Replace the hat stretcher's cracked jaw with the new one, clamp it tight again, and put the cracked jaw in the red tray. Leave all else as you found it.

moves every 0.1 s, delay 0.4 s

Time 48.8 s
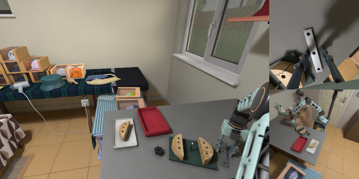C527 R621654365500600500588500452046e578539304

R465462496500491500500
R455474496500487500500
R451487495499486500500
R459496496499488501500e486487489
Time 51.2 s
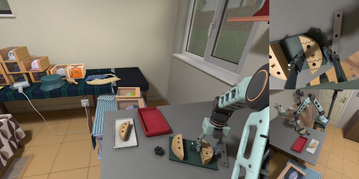C527 R595648363500600500597500476071e566527297

R500500500500500500460
R500500500500501500460
R500500500500500500490
R500500500500500500490
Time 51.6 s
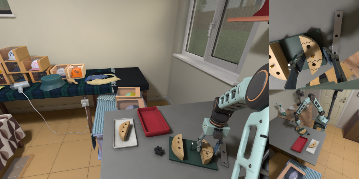C527 R595648362500600500597500477058e566527297

R500500500500500500490
hold
hold
hold
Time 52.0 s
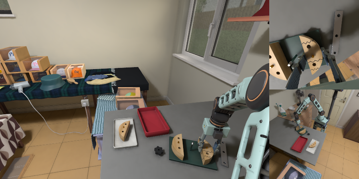C527 R595648362500600500597500476053e566527297

hold
R500492500
R500482500
R500468501
R498458502
R491459507500498500500
R482468516500496500500
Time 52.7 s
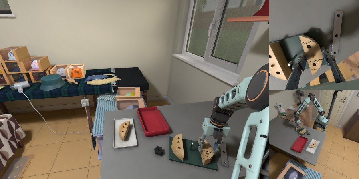C527 R595646362500600500597500476053e565526296

R470482528500494500500
R461494537500493500500
R454500543500491500500
R450500547500490500500
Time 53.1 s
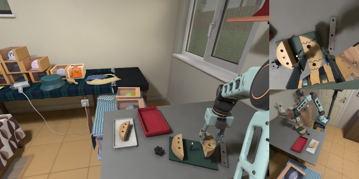C527 R591629366500600500598500479053e560522292

R449500547500490500500
R449500547501491500500
R448500547501490501500
R449502547501490500500
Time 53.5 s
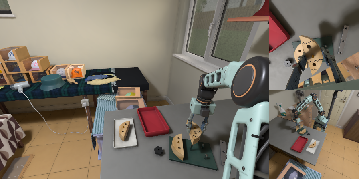C527 R572627384500600500600500492053e556527303

R449508548501490500500
R451515546501491500500
R457522540501492500500
R467525532501493500500
